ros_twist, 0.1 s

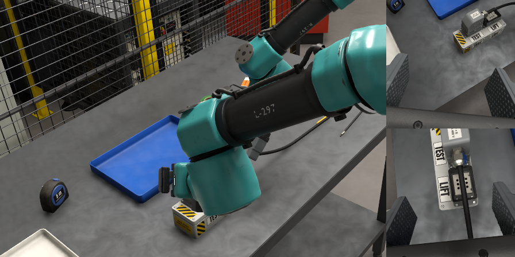R 693 -59 145, 25 68 -69, 94 -34 0, 94. L 642 243 291, 58 -56 -59, -79 -56 -24, 94. Camera 304 823 841, 41 -73 -55, -90 -43 -9

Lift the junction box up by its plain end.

right_twist: {linear: {x: 0.000, y: -0.001, z: 0.000}, angular: {x: 0.00, y: 0.00, z: 0.00}}
right_gripper: {position: 0.094}
left_twist: {linear: {x: 0.001, y: 0.001, z: 0.004}, angular: {x: 0.00, y: 0.00, z: 0.00}}
left_gripper: {position: 0.066}
